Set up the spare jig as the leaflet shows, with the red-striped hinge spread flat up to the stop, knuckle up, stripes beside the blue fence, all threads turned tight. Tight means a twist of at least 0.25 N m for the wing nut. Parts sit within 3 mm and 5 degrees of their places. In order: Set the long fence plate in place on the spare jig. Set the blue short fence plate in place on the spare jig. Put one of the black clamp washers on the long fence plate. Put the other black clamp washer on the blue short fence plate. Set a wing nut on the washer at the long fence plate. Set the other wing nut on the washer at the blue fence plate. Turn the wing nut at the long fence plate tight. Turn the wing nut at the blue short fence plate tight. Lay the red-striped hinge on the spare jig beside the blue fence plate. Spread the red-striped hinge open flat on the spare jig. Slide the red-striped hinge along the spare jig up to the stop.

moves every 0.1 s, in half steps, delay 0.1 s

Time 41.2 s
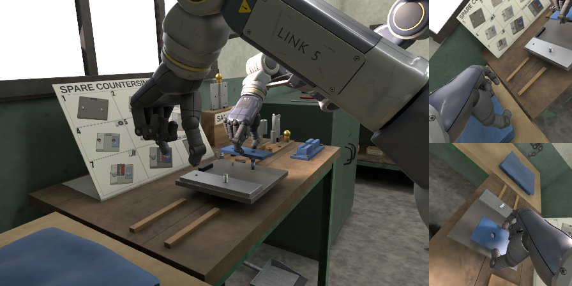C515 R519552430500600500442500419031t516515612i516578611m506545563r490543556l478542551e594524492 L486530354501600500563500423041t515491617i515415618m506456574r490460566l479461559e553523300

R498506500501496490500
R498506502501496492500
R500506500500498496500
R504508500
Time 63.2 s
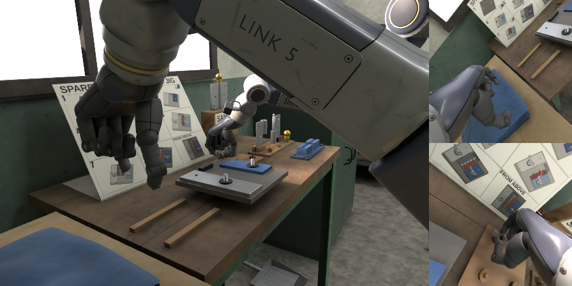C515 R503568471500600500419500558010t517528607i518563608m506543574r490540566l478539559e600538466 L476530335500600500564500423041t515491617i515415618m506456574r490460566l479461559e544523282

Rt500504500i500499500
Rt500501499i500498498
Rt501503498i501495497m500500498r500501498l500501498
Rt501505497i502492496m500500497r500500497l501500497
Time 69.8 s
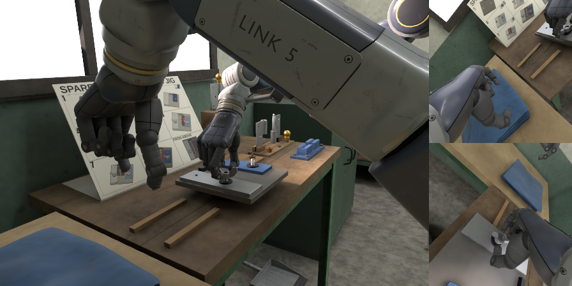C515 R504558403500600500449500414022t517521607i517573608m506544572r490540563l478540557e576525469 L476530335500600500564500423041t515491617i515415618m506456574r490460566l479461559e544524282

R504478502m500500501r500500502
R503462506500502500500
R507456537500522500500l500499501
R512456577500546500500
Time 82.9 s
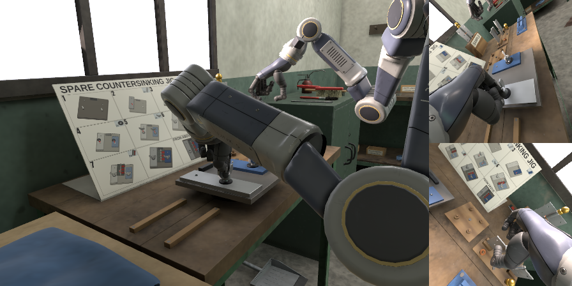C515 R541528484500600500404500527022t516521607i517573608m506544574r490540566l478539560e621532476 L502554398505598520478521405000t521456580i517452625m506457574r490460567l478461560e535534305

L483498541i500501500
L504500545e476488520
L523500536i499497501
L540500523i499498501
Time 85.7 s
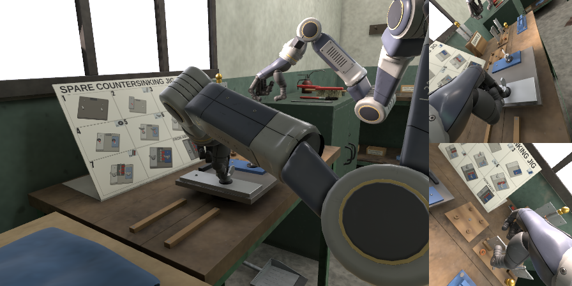C515 R541528484500600500404500527022t516521607i517573608m506544574r490540566l478539560e621532476 L501554398505598520479521405000t521456580i517452625m506457574r490460567l478461560e534533305

L487500541
L508498543i499499500
L529500535
L542500522i499498501
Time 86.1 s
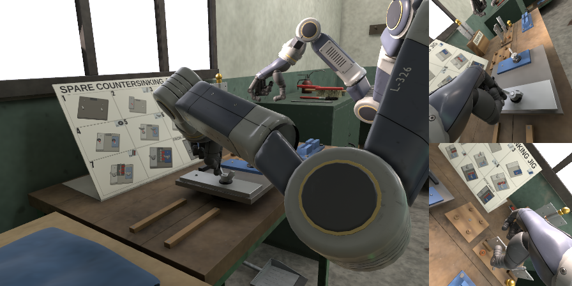C515 R541529484500600500404500527022t516521607i517573608m506544574r490540566l478539560e621532476 L499554406505598520479521404000t521457580i518456623m506457574r490460567l478461560e529531310

L548498500i499494502e521512492
L544498482e528514482
L529500466e530512478
L511500459i499498500
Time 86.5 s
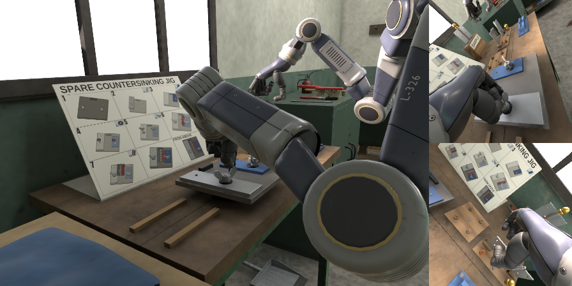C515 R541529484500600500404500527022t516521607i517573608m506544574r490540566l478539560e621532476 L508554406504598520479521405000t521456580i517449625m506457574r490460567l478461560e533534308

L497500462i499499500
L490500471i500502500
L491500483i500505499
hold
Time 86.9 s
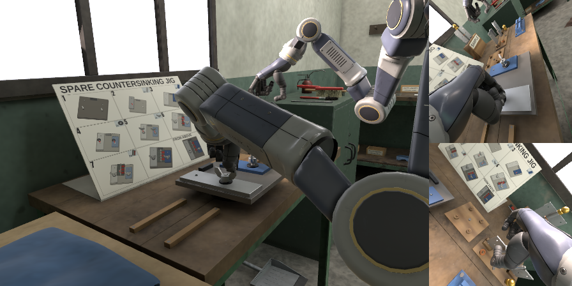C515 R541529484500600500404500527022t516521607i517573608m506544574r490540566l478539560e621532476 L507554399505598521479521405000t521456580i516443627m506457574r490460567l478461560e537535305

Li501507498
Li501508498
Li501509497
L493500493i501510497
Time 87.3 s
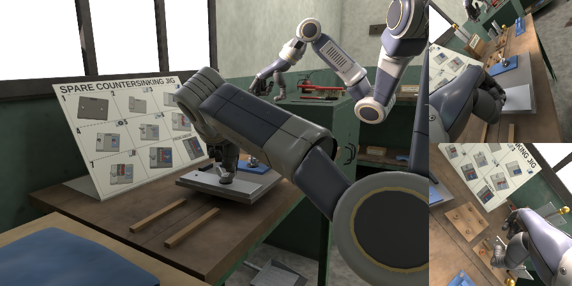C515 R541529485500600500404500527022t516521607i517573608m506544574r490540566l478539560e621532476 L507555399505598521478521405000t521456580i516444627m506457574r490460567l478461560e537535305

L489500491i501510497
L487500491i502511497
L485500493
L481500492i502513495
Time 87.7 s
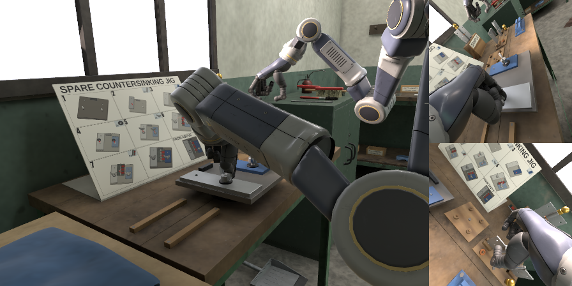C515 R541529485500600500404500527022t516521607i517573608m506544574r490540566l478539560e621532476 L506555399505598521478521405000t521456580i517448626m506457574r490460567l478461560e537535305

L481500492
L479500492
L477498492
L475498492i501508497
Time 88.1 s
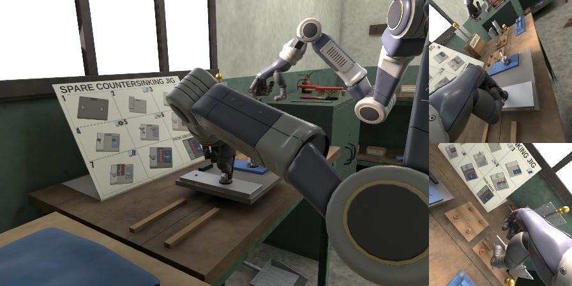C515 R541529485500600499404500527022t516521607i517573608m506544574r490540566l478539560e621532476 L505555399506598520478521405000t521456580i517453624m506457574r490460567l478461560e535534305

L470498494
L468498495
L498500496500500500500
hold
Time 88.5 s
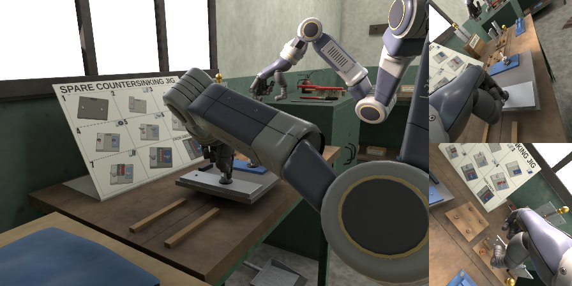C515 R542528484500600500404500527022t516521607i517573608m506544574r490540566l478539560e621532476 L505555399507598520477521405000t521456580i518454624m506457574r490460567l478461560e534533306

hold
Li500503499
Li500502499
Li500502499
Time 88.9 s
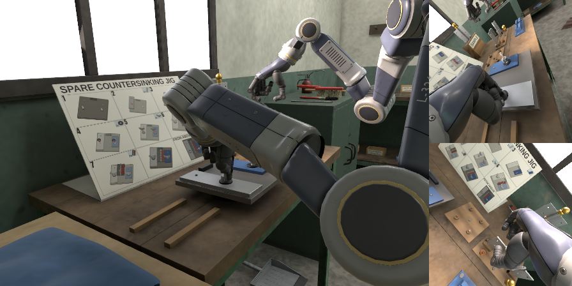C515 R541529484500600500404500527022t516521607i517573608m506544574r490540566l478539560e621532476 L505555399507598520477521405000t521457580i518457623m506457574r490460567l478461560e535534305

L498494498i500501500
L504478496i499500500
L510466499500490502500
L517466517500466502500i500501500
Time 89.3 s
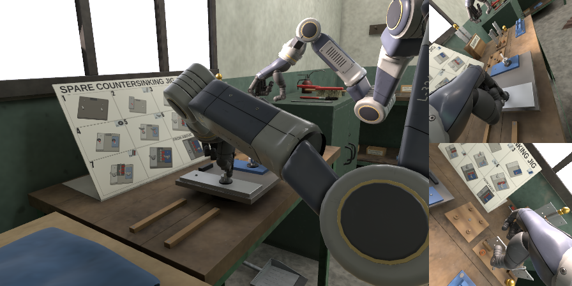C515 R541529484500600500404500527022t516521607i517573608m506544574r490540566l478539560e621532476 L505552399506598520478521405000t521457580i518456623m506457574r490460567l478461560e534534305

L523476538500444500500i500499500
L524486548500432500500i499497501
L522492554500428502500i499495502
L522494554500428502500i500497501
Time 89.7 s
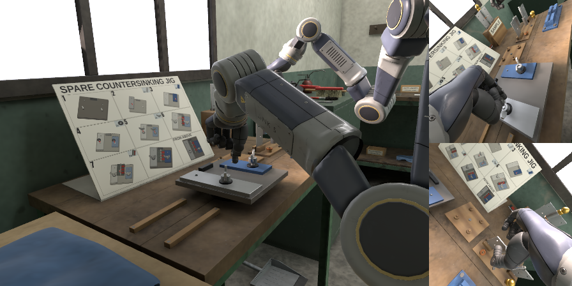C515 R541528484500600500404500527022t516521607i517573608m506544574r490540566l478539560e621532476 L509548407498598520519520404000t521456580i518454624m506457574r490460567l478461560e541538308

L522494552500428502500i500499500
L522496552500428502500
L520496552500428502500i500501500e467494586
L520496550500428502500i500500501e452478600
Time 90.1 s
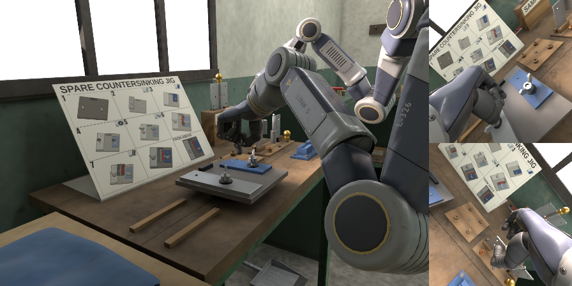C515 R541529484500600500404500527022t516521607i517573608m506544574r490540566l478539560e621532476 L513547418487598515566520427000t521456580i517452624m506457574r490460567l478461560e544543322

L520496552500428502500
L520500552500430502500
L518506548500436502500
L514524529500460500500
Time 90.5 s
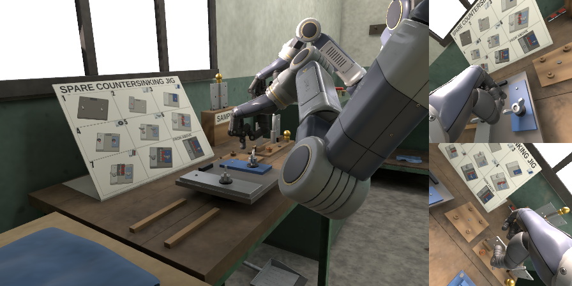C515 R541529485500600500404500527022t516521607i517573608m506544574r490540566l478539560e621532476 L516547429480598506593521470000t521456580i518453624m506457574r490460567l478461560e536537346

L507540509500484500500
L502532496
hold
hold
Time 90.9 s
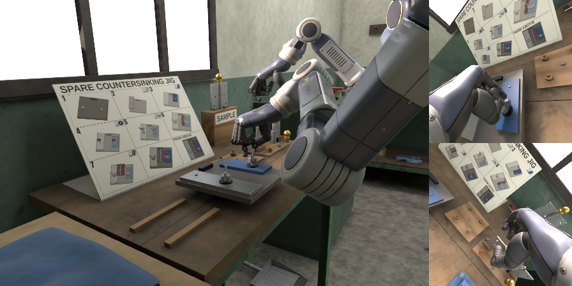C515 R541528484500600500404500527022t516521607i517573608m506544574r490540566l478539560e621532476 L518553432480598503596521483000t521456580i518454624m506457574r490460567l478461560e538536353

hold
L514498505
L529498510502502500500
L540498501
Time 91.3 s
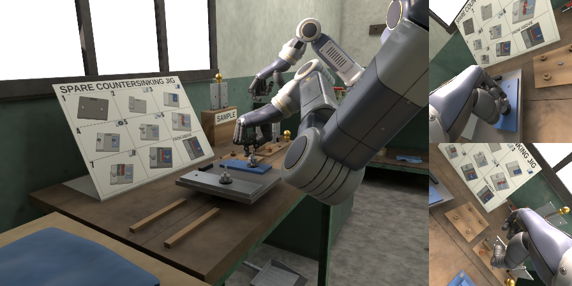C515 R541529485500600500404500527022t516521607i517573608m506544574r490540566l478539560e621532476 L520553433480598504596521482000t521456580i518454624m506457574r490460567l478461560e538536354

L541498485e506504500
L535500469
L520500457
L500500454
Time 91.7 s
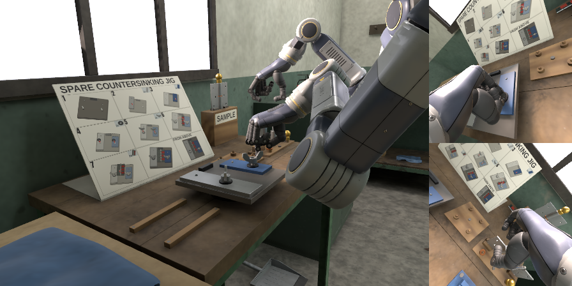C515 R541529485500600499404500527022t516521607i517573608m506544574r490540566l478539560e621532476 L527553429479598505596521482000t521456580i517451625m506457574r490460567l478461560e540537354

L481500458
L466500471i499499500
L457500488
L457500508i499498501
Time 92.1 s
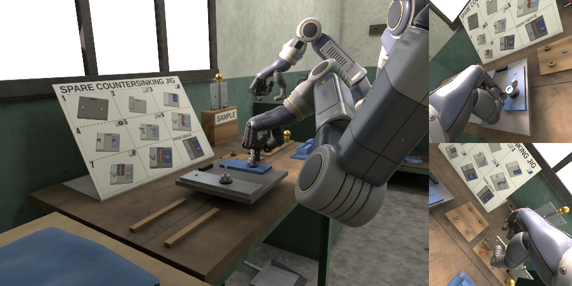C515 R541528484500600500404500527022t516521607i517573608m506544574r490540566l478539560e621532476 L522553423480598504596521482000t521456580i518456623m506457574r490460567l478461560e541541346

L464498525i499498501
L483498539i499497501
L500500544i499495502
L523500538i499495501e491482537
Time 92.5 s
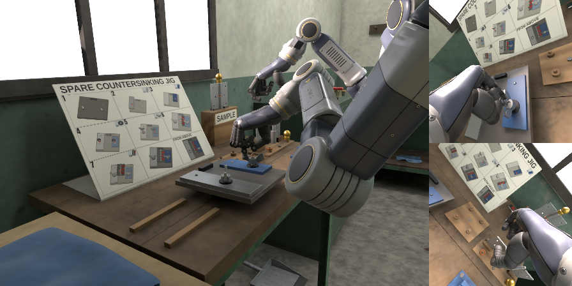C515 R541529484500600500404500527022t516521607i517573608m506544574r490540566l478539560e621532476 L517553428480598504596521482000t521456580i518455624m506457574r490460567l478461560e538538349

L538498525i499496501
L544498504
L543498486
L535500469
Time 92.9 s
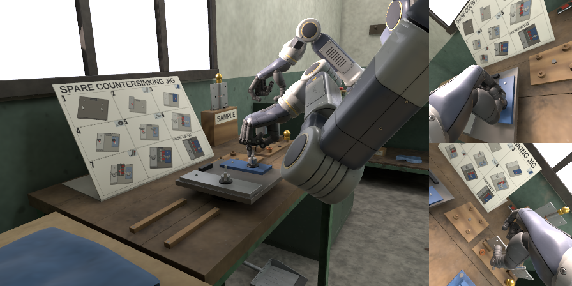C515 R541529485500600500404500527022t516521607i517573608m506544574r490540566l478539560e621532476 L524553433479598504596521482000t521456580i516446626m506457574r490460567l478461560e538536355

L518500455i500505499
L496500452
L478500456i500505499
L462500471
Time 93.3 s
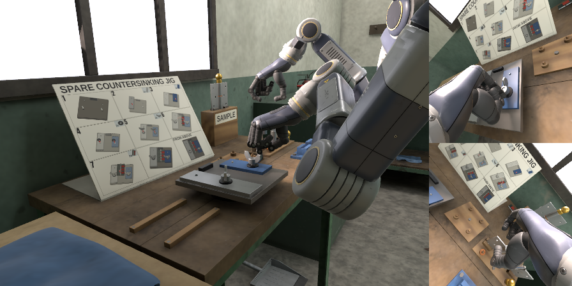C515 R541529485500600499404500527022t516521607i517573608m506544574r490540566l478539560e621532476 L526554425480598505596521481000t521456580i517453624m506457574r490460567l478461560e541540349

L455500490
L457500512i499498501
L466498527i499498501e476480520
L483498539i499497501
